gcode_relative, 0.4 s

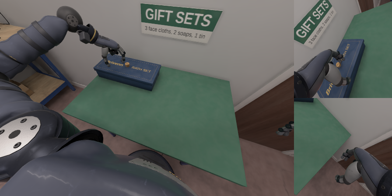R 362 -371 154, -6 -1 -100, 96 26 -6, 60, tips 15 9 124, 24 84 126, 6 84 125, -10 41 66, -21 39 60. L 468 369 182, 0 -1 -100, -80 60 -1, 60, tips 15 -9 124, 24 -85 125, 7 -84 126, -10 -40 66, -21 -39 59. Base. Camera 116 30 495, 53 24 -81, 41 -91 0

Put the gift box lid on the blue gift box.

T1 G91 G1 X0.0 Y0.0 Z0.0 A0.0 B0.0 C0.0 S60.4
T2 G91 G1 X-9.5 Y-0.8 Z1.3 A0.0 B0.0 C0.0 S59.7
